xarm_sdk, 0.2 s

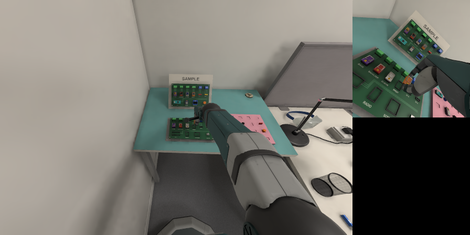R 108 669 68, -4 5 -100, 15 99 4, 12, tips 16 27 124, 16 63 126, 7 44 65. Base. Head 83 49. Camera -51 250 605, 7 65 -76, 99 -11 0
arm.set_servo_cartesian([108.2, 669.3, 67.9, 177.5, -2.5, 171.4])
arm.set_gripper_position(102)
arm.move_thumb(15.6, 26.7, 124.1)
arm.move_index(15.8, 62.6, 125.6)
arm.move_middle(6.8, 43.8, 65.4)
base.move(0.0, 0.0, 0.0)
head.move(83.4, 49.3)

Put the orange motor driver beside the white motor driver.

arm.set_servo_cartesian([107.3, 670.4, 60.3, 182.9, -2.0, 171.5])
arm.set_gripper_position(0)
arm.move_thumb(16.2, 33.1, 122.6)
arm.move_index(16.1, 57.4, 123.8)
arm.move_middle(6.7, 43.8, 65.2)
base.move(-0.2, 0.0, 0.0)
head.move(83.5, 49.4)
